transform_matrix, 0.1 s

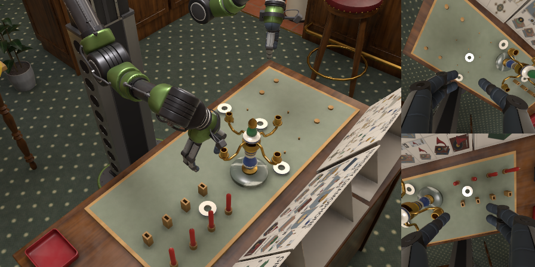R 665 -224 271, 0 -2 -100, -11 -99 2, 65, tips 0 -42 145, 12 41 147, -12 40 147. L 554 200 351, 1 0 -100, 52 -86 1, 37, tips 0 28 146, 12 -26 147, -12 -26 146. Base. Camera 1182 -725 1112, -50 48 -72, 72 70 -4
right matrix: 0.994 -0.111 -0.001 0.665 -0.111 -0.994 -0.017 -0.224 0.001 0.017 -1.000 0.271; gripper: 0.065; thumb: 0.000 -0.042 0.145; index: 0.012 0.041 0.147; middle: -0.012 0.040 0.147
left matrix: 0.857 0.516 0.007 0.554 0.516 -0.857 -0.002 0.200 0.005 0.005 -1.000 0.351; gripper: 0.037; thumb: 0.000 0.028 0.146; index: 0.012 -0.026 0.147; middle: -0.012 -0.026 0.146
base: 0.000 0.000 0.000

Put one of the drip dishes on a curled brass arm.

right matrix: 0.994 -0.111 0.000 0.665 -0.111 -0.994 -0.018 -0.224 0.002 0.018 -1.000 0.272; gripper: 0.066; middle: -0.012 0.041 0.147
left matrix: 0.754 0.657 0.006 0.532 0.657 -0.754 -0.001 0.236 0.004 0.005 -1.000 0.356; index: 0.012 -0.027 0.147
